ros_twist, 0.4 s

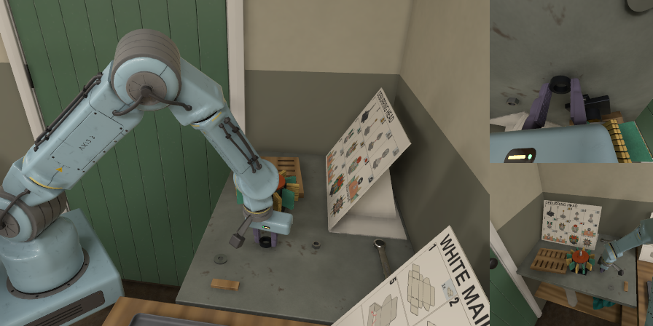R 498 -204 22, 14 10 -98, -56 83 0, 30. Camera 63 -749 606, 52 71 -47, 81 -59 -1

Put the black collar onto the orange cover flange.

twist: {linear: {x: 0.007, y: 0.011, z: 0.164}, angular: {x: 0.00, y: 0.00, z: 0.00}}
gripper: {position: 0.000}
